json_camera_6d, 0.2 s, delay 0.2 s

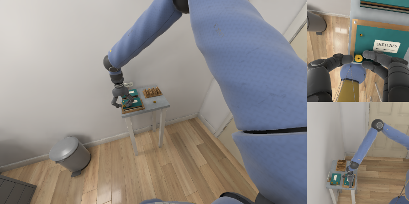R -226 30 794, 0 76 65, 93 -24 28, 23, tips 0 -23 159, 15 21 160, -15 22 160. Base. Camera 589, 0 -76 -65
{"arm": {"position": [-0.226, 0.030, 0.794], "rotation": [-0.368, -0.607, 0.704, 0.930, -0.239, 0.280], "gripper": 0.023, "thumb": [0.000, -0.023, 0.159], "index": [0.015, 0.021, 0.160], "middle": [-0.015, 0.022, 0.160]}, "base": [0.000, 0.000, 0.000]}

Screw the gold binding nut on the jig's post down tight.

{"arm": {"position": [-0.225, 0.033, 0.796], "rotation": [-0.948, -0.208, 0.240, 0.317, -0.615, 0.722], "gripper": 0.023, "thumb": [0.000, -0.024, 0.159], "index": [0.015, 0.022, 0.160], "middle": [-0.015, 0.022, 0.160]}, "base": [0.000, 0.000, 0.000]}
